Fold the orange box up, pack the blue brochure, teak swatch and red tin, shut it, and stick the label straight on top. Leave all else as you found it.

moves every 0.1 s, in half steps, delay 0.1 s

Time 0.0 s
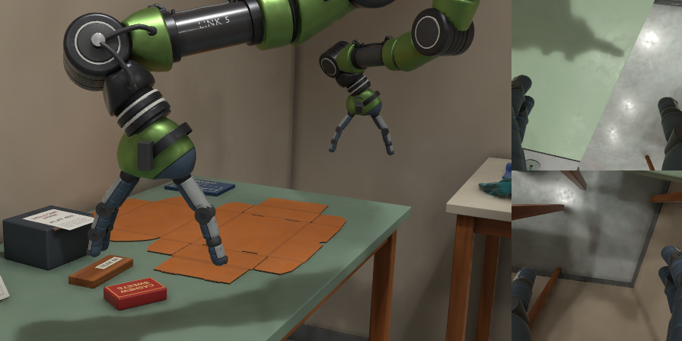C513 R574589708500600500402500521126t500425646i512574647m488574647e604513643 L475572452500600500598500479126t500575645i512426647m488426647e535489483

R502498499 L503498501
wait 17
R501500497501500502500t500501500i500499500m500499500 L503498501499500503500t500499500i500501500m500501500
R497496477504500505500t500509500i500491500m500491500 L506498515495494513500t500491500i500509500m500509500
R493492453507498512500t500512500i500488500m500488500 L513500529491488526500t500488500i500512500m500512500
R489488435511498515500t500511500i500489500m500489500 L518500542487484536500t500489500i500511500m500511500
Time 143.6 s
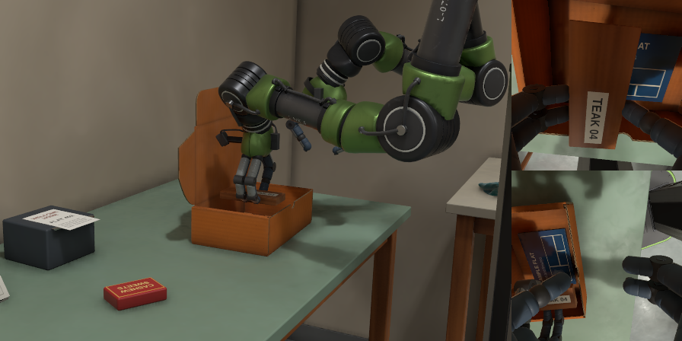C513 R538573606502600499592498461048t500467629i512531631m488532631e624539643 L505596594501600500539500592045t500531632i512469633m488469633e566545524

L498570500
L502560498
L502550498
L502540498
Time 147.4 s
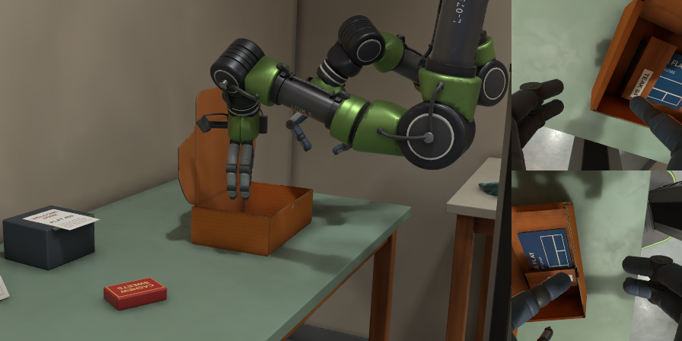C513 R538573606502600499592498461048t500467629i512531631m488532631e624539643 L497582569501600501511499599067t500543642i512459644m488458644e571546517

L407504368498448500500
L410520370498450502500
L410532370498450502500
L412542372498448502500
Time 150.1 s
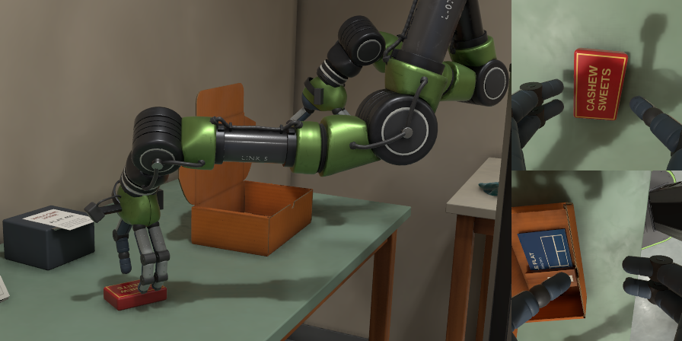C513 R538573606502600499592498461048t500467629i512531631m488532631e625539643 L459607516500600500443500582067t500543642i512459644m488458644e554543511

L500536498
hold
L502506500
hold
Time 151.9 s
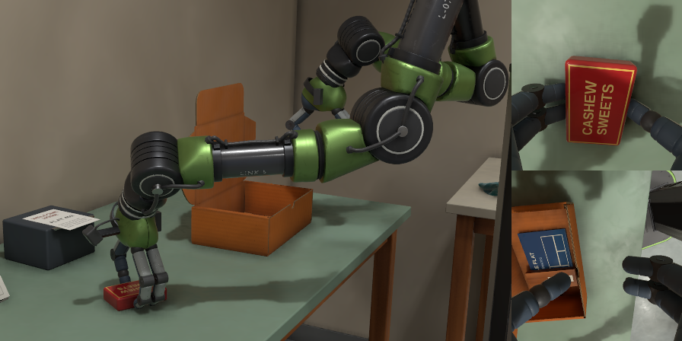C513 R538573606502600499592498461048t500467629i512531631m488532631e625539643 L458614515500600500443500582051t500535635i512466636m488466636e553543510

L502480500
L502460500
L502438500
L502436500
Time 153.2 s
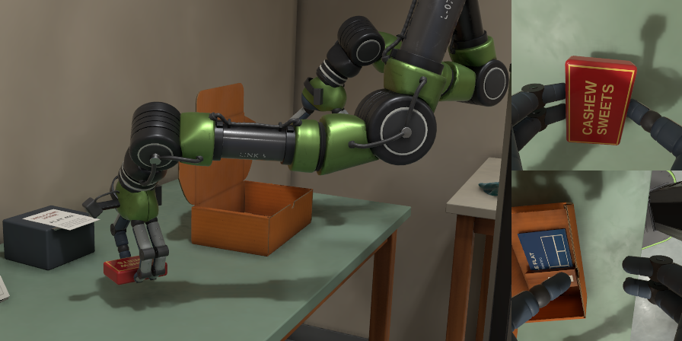C513 R538573606502600499592498461048t500467629i512531631m488532631e625539643 L458604515500600500443500582051t500535635i512466636m488466636e554543511

B468508458
B457511445
B451512437
B449513433
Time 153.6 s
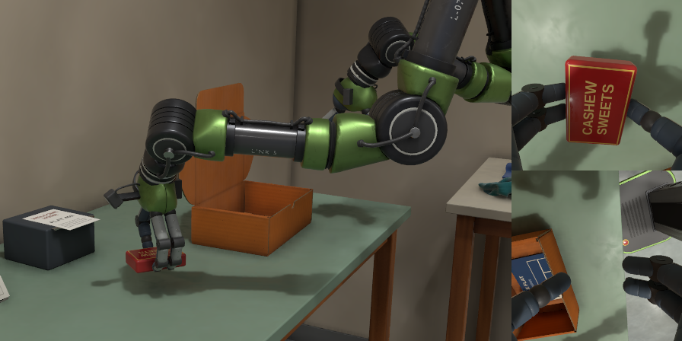C513 R558573609502600498586498449048t500467629i512531631m488532631e645538636 L467604530500600500455500589051t500535635i512466636m488466636e560543512

B452512436
B459511445
B470508459
B482505475
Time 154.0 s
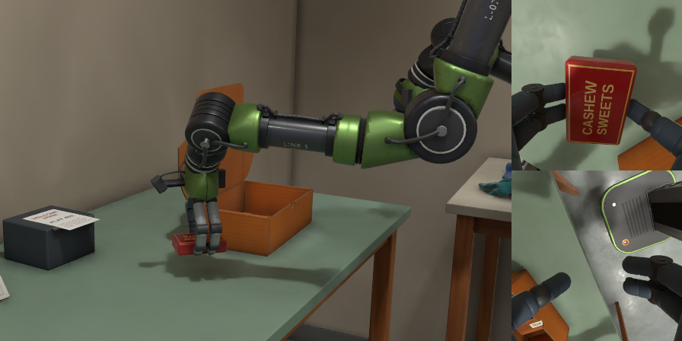C513 R586573609501600498575498434048t500467629i512531631m488532631e677539619 L482603547500600500471500596051t500535635i512466636m488466636e570543513

hold
hold
hold
hold
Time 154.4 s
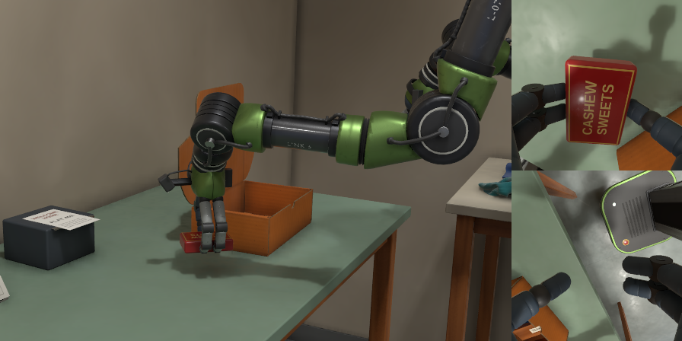C513 R589573608501600498573498432048t500467629i512531631m488532631e683539614 L483604550500600500474500597051t500535635i512466636m488466636e572543513

hold
hold
hold
hold
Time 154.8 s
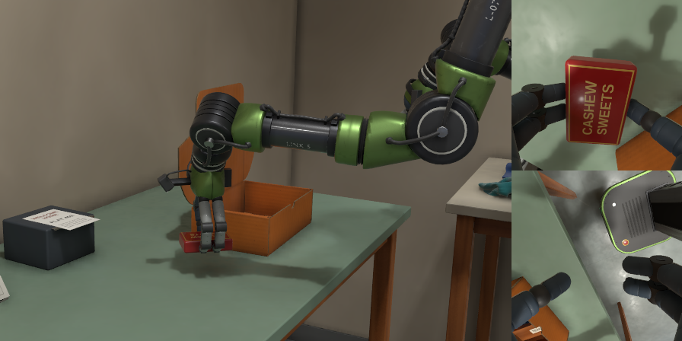C513 R589573608501600498573498432048t500467629i512531631m488532631e683539614 L484603550500600500474500597051t500535635i512466636m488466636e572543513

hold
hold
hold
hold
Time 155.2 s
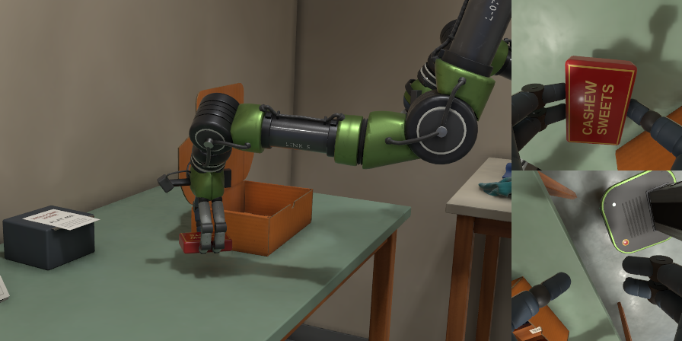C513 R589573609501600498573498432048t500467629i512531631m488532631e683539614 L483604550500600500474500597051t500535635i512466636m488466636e572543513

hold
L516456523500512500500
L530414547500526500500
L548388574500536500500
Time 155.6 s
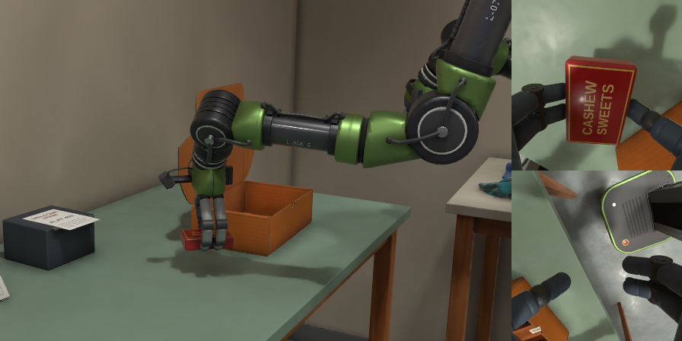C513 R589573608501600498573498432048t500467629i512531631m488532631e683539614 L484601551500600500477500597051t500535635i512466636m488466636e572543513

L561392590500538500500
L573414606500540500500
L580440619500540500500
L583470626499540498500
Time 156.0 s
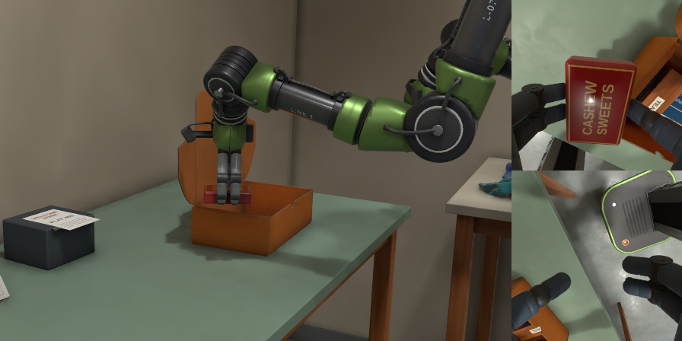C513 R589573608501600498573498432048t500467629i512531631m488532631e683539614 L494585566499600500498500600051t500535635i512466636m488466636e573543516

L586494632501540497500
L587512633502540499500
L588520631502540499500
L585524625502538499500
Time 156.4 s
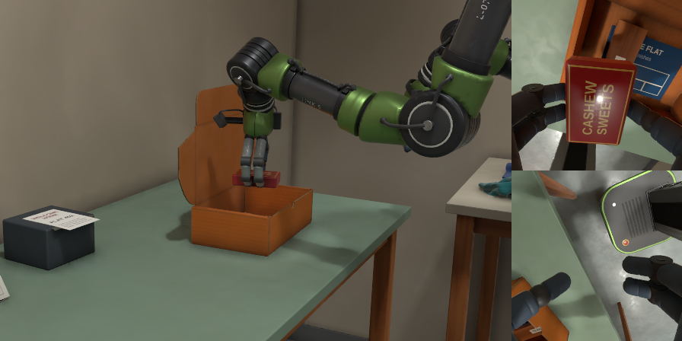C513 R589573609501600498573498432048t500467629i512531631m488532631e683539614 L507584587500600499521501598051t500535635i512466636m488466636e574543522

L578522615502534499500
L563518594502526499500
L547512568502518499500
L529506539
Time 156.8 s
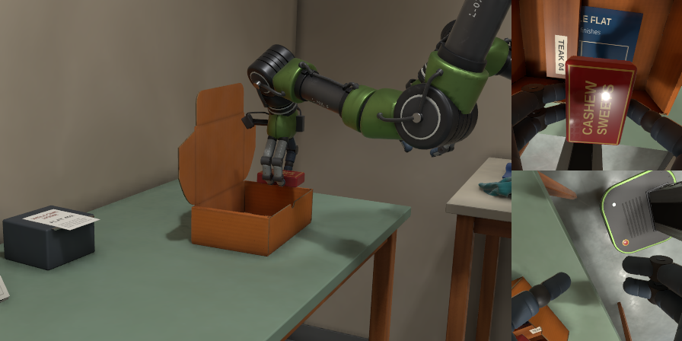C513 R589573609501600498573498432048t500467629i512531631m488532631e683539614 L519587605500600499538501592051t500535635i512466636m488466636e574541529

hold
hold
hold
hold
hold
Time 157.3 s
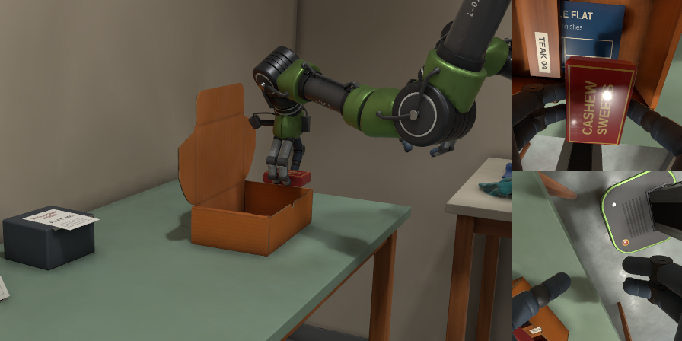C513 R589573609501600498573498432048t500467629i512531631m488532631e683539614 L521588609500600500541500591051t500535635i512466636m488466636e574541531

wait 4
L475504508
L452514520
L445534523
L453554519t500493499m500507498
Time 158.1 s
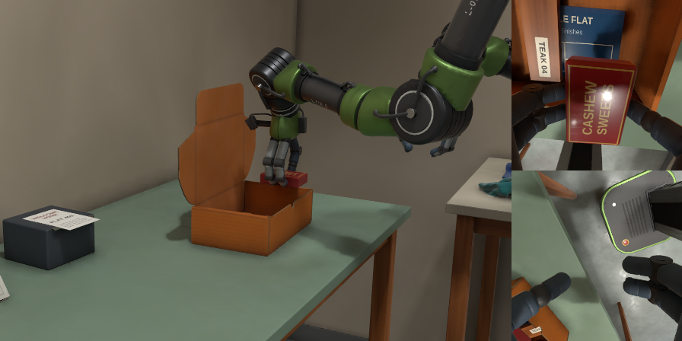C513 R589573609501600498573498432048t500467629i512531631m488532631e683539614 L518589610500600500541500591051t500535635i512466636m488466636e571540533

L472570512
L487574504
L497570499t500492498m500507498
L501560497
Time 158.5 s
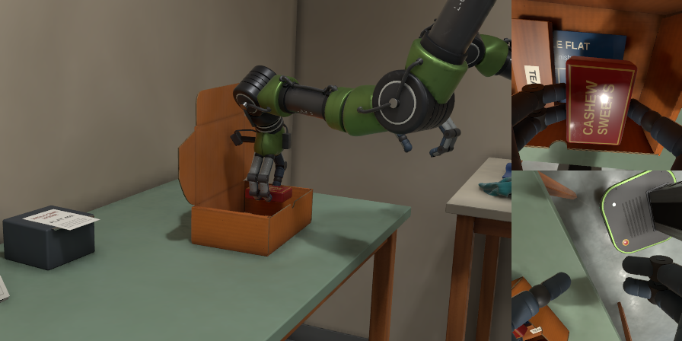C513 R589573609501600498573498432048t500467629i512531631m488532631e683539614 L512599613501600500541500591051t500535635i512466636m488467636e567537537

L502548499
L502538499
L502528499
L502522499
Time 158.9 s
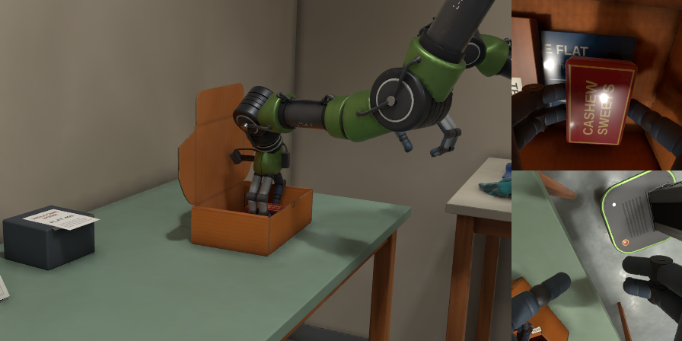C513 R589573609501600498573498432048t500467629i512531631m488532631e683539614 L512608613501600500540500591051t500535635i512466636m488467636e566536538

hold
hold
hold
hold
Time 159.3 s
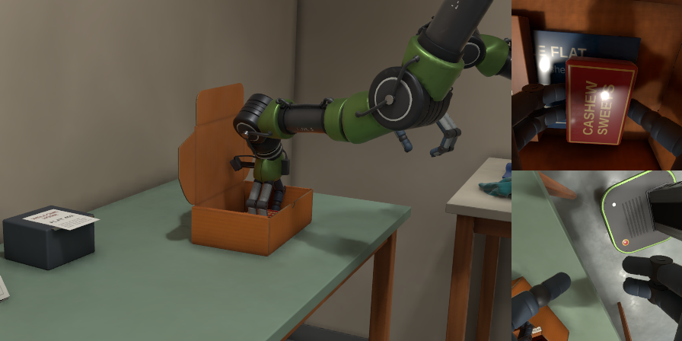C513 R589573609501600498573498432048t500467629i512531631m488532631e683539614 L512611613500600500540500591051t500535635i512466636m488467636e565536538

L501500497t500496499i500503499m500503499
Lt500500501i500501500m500501500
Lt500502502i500499502m500499502
Lt500503505i500497505m500497505
Lt500503506i500498505m500496506
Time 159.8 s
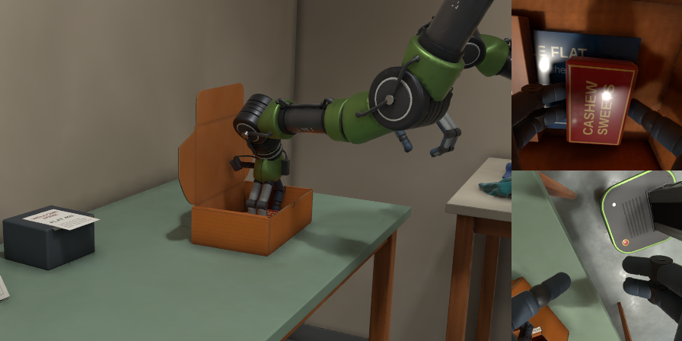C513 R589573609501600498573498432048t500467629i512531631m488532631e683539614 L512611613500600500540500591054t500536636i512466636m488466636e565536538

Lt500503505i500497505m500497505
Li500496505m500496505
L501506497500500500500i500495505m500495505
L501492497i500494504m500495504
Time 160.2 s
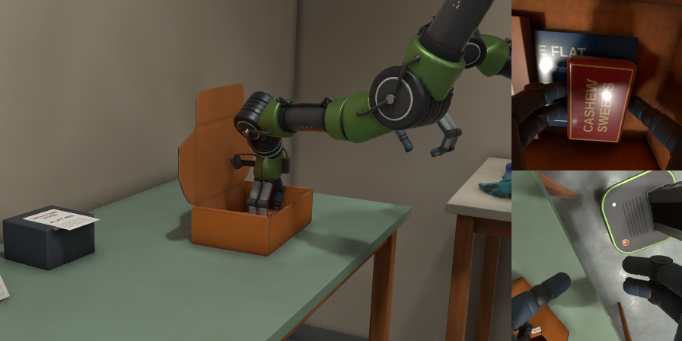C513 R589573609501600498573498432048t500467629i512531631m488532631e683539614 L512610613500600500540500591058t500540642i512465641m488465641e565536538

L500466496m500494503
L504432494i500494502
L512394492i500498500m500498500
L530382485t500501500i500500498m500500498
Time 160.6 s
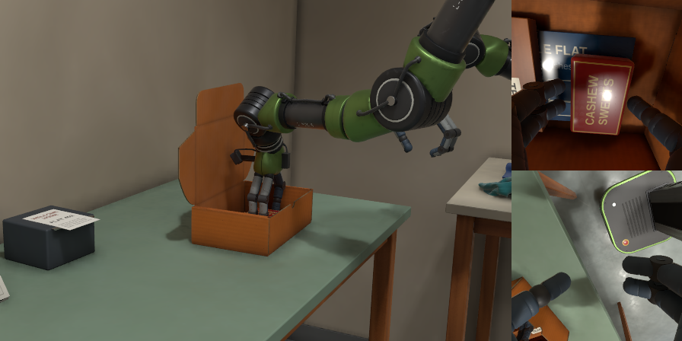C513 R589573609501600498573498432048t500467629i512531631m488532631e683539614 L512606613500600500540500591064t500540642i512459645m488459645e566537538

L551392477t500502500m500500498
L552422474
L538456481
Li500499500m500499500
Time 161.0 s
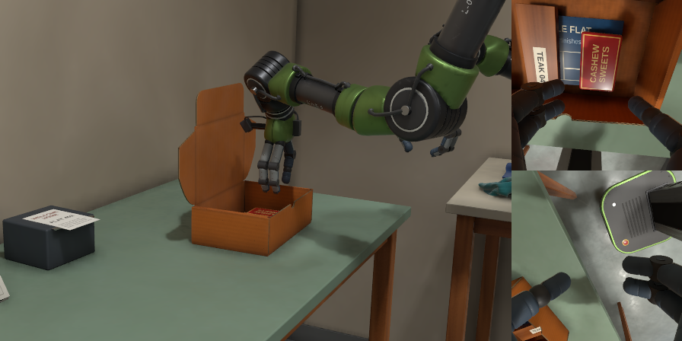C513 R589573609501600498574498432048t500467629i512531631m488532631e683539614 L518589611500600500540500591065t500542642i512459644m488459644e572540533

hold
hold
hold
hold
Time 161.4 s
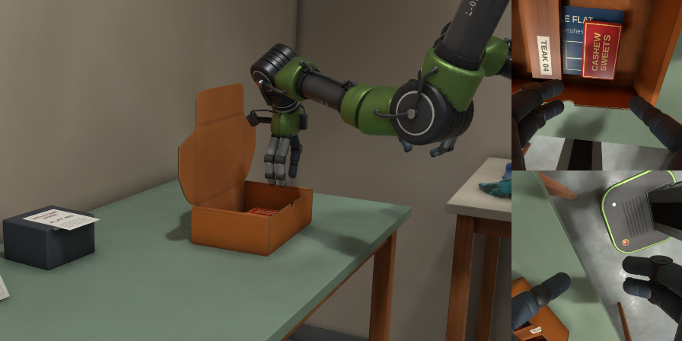C513 R589573609501600498573498432048t500467629i512531631m488532631e683539614 L520587610500600500540500591066t500542642i512459644m488459644e573540532

hold
R481498507504530496500 L471484461510518520500t500495493i500505493m500505493
R460498518508560494500 L440468425521534538500
R444496526509584500500 L413456394533548553500t500496493i500504493m500504493
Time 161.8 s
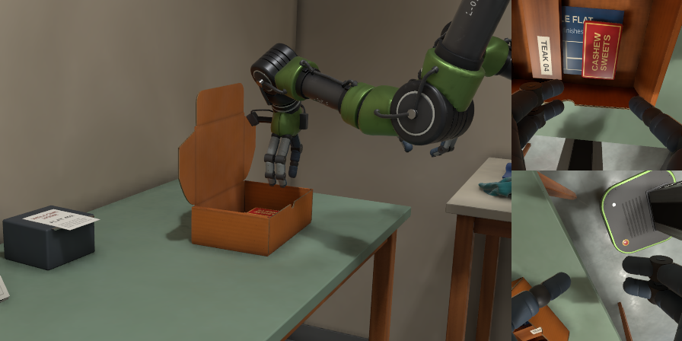C513 R589573609502600498571498430048t500467629i512531631m488532631e682539614 L519586609498600501542500591064t500541641i512460643m488460643e573541531

R442494527507592510500 L405452382539554556500t500496493i500504493m500504493
R443494529503594523500 L403452378546556555500t500496494i500504494m500504494
R445494529498594532500 L404452380549556554500t500497500i500502500m500502500
R446496531494592537500 L404454385551554548500t500498498i500501498m500501498
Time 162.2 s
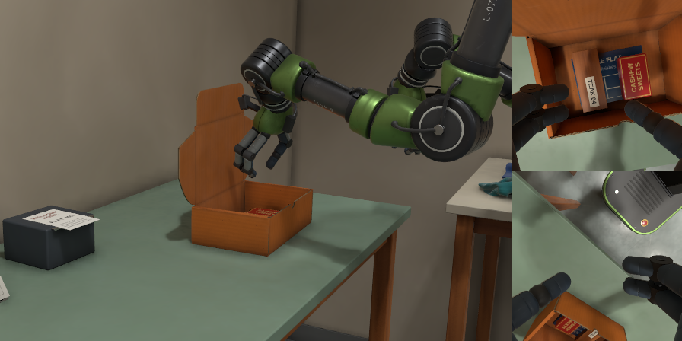C513 R579573613498600501531502405048t500467629i512531631m488532631e667544610 L504579592473593525566498575051t500535632i512467633m488467633e579544519

R446496531486590538500 L408454392550550542500t500497499i500502499m500502499
R445496534478586540500 L420462408541540533500t500493496i500505497m500505497
R443496533470582542500 L437468427530528523500t500501500i500499500m500499500
R445498534459578543500 L462478454518516513500t500498498i500502498m500502498
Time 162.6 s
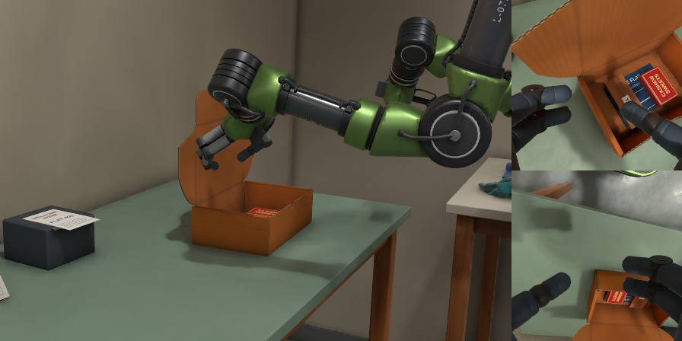C513 R570572618478598500480496402048t500467629i512531631m488532631e660546608 L489572575465574558585499553045t500531630i512469631m488469631e576544513

R446498536450572543500 Lt500503500i500498500m500498500
R446498536439566539500 L496494493i500499499m500499499
R447498538430558535500
R446498536423550529500
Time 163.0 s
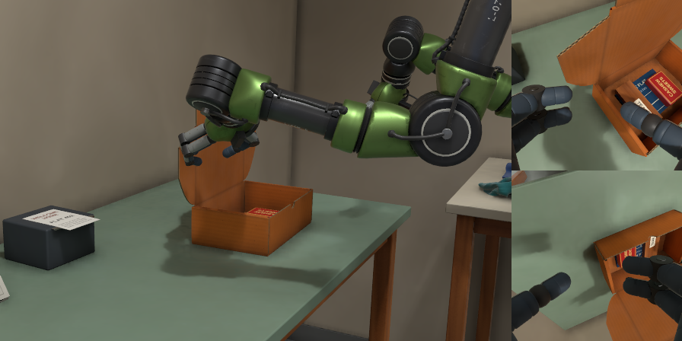C513 R560572623454588490447464423048t500467629i512531631m488532631e657546605 L484569569465567566588500547045t500531629i512469631m488469631e572543511

R446498536417544526500 Lt500501500
R445498534412540521500
R445496534409536519500
R446496536408536512500
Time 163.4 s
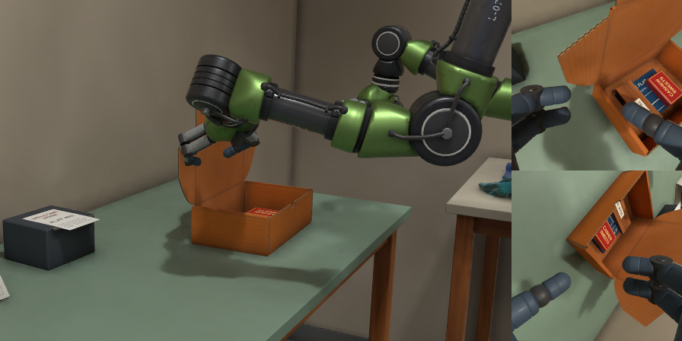C513 R550572629437571469439429463048t500467629i512531631m488532631e649547605 L483569569465567566588500547047t500533629i512468630m488468630e572543511

R446496536408536508500
R445496534409538501500
R445496532411542493500
R444496530416546484500
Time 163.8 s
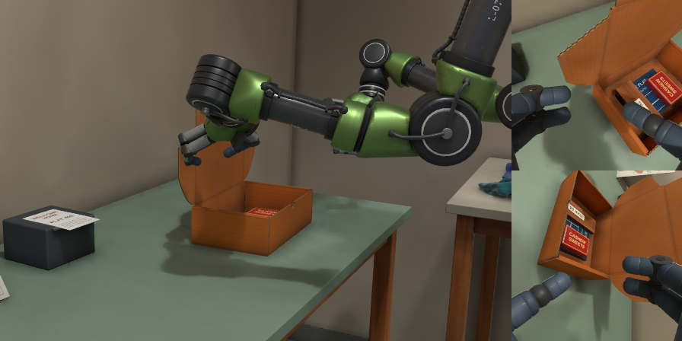C513 R541571634425546453441421516048t500467629i512531631m488532631e640546611 L484569569465567566588500547047t500533629i512468630m488468630e572543511

R444496530420552475500
R445496528427558470500
R446494527433562464500
R449494523443564457500
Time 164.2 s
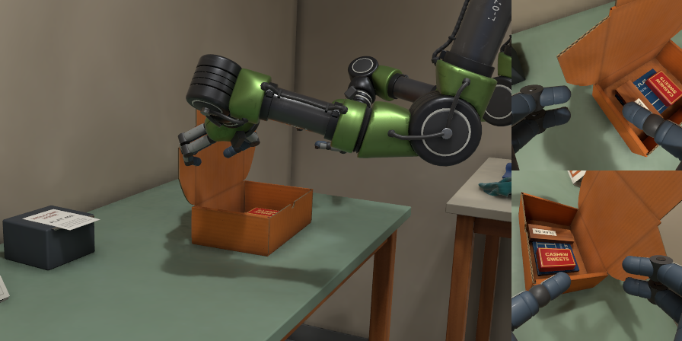C513 R531570639416534457445446564048t500467629i512531631m488532631e633545618 L484569569465567566588500547047t500533629i512468630m488468630e572543511

R451492522450564449500
R452492520459560440500
R454490521467552434500
R465492515477534445500
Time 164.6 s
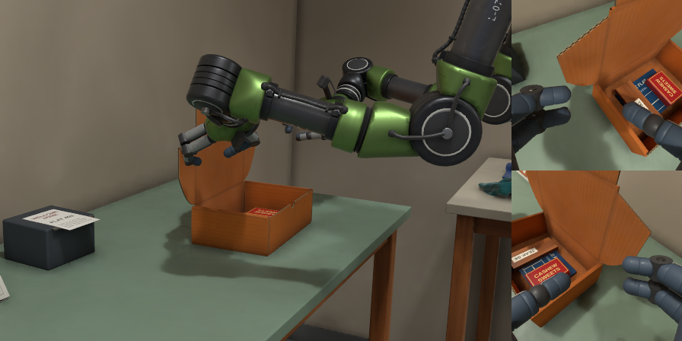C513 R522570644415547476463482591048t500467629i512531631m488532631e630545619 L484569569465567566588500547047t500533629i512468630m488468630e572543511

R479494511487520460500
R491498504494508479500 L502498499
hold
R502498499
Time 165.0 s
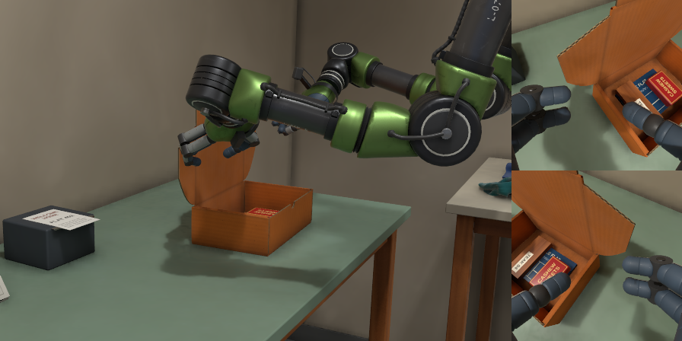C513 R518569646427566482476499597048t500467629i512531631m488532631e624543623 L483569569465567566588500547047t500533629i512468630m488468630e572543511

hold
hold
hold
hold
hold
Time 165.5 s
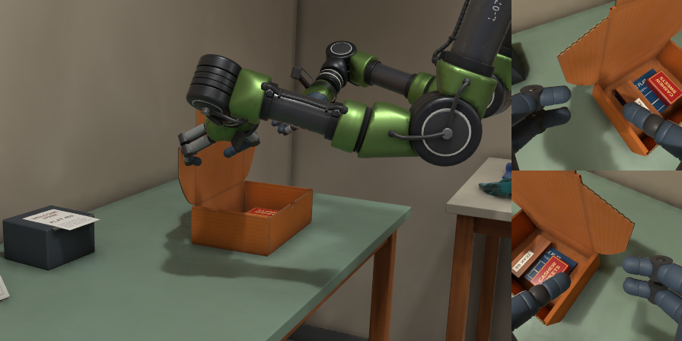C513 R518569646428567482476500597048t500467629i512531631m488532631e623543623 L484569569465567566588500547047t500533629i512468630m488468630e572543511

L503498501
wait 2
R470504513 L471504514
R441508525 L442510527
R420510533 L421512535
R421512530 L422512537
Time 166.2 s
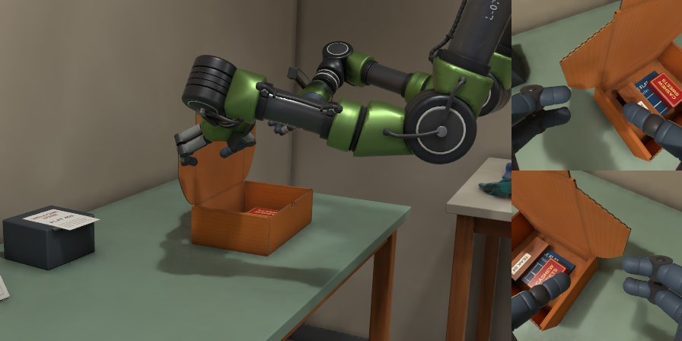C513 R514570647428567482476500597048t500467629i512531631m488532631e620541625 L480570571465567566588500547047t500533629i512468630m488468630e569542512

R436508512 L446508540
R453504490 L475502544
R466500463 L504498549
R475498450500502500500 L521496552498498501500
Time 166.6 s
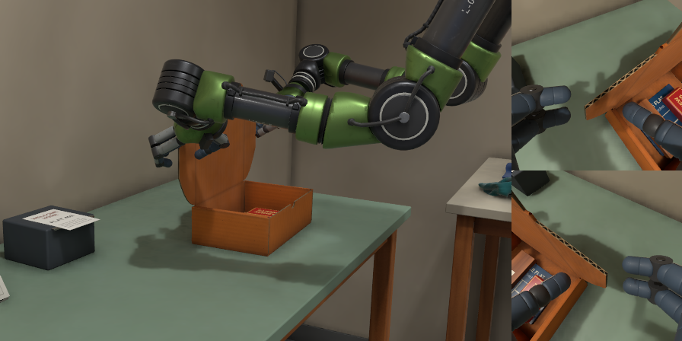C513 R502572650428567482475500597048t500467629i512531631m488532631e611537630 L470572578465567566588499547047t500533629i512468630m488468630e559538515

R490498453500514500500 L530498537500486500500
R508498467500528500500 L531500518500472500500
R520498477500544500500 L530500501500456500500
R524498481500554500500 L530498496501446502500
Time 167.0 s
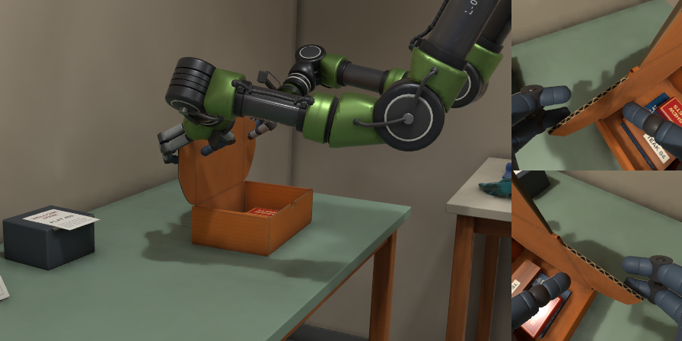C513 R499572644427567486481500598048t500467629i512531631m488532631e612538626 L473572584461567563585500552047t500533629i512468630m488468630e563540517

R522498482500562500500 L528496497501438502500
R518498482501564502500 L524496499501436502500
R513498482501562502500m500499500 L521496503501438502500
R509496482499554503500 L518498504503446501500
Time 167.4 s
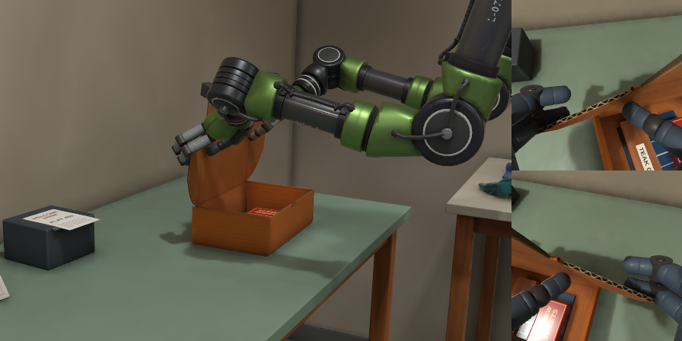C513 R502572641427568510513500599048t500467629i512531631m488533631e624543617 L476572583443567547564500576048t500533629i512468630m488467631e578545514

R506496486499536503500m500497499 L513498504503464501500m500503499
Rm500496499
Rm500495499 L505496502500492500500m500505499
R501500497500504500500t500500501m500494498
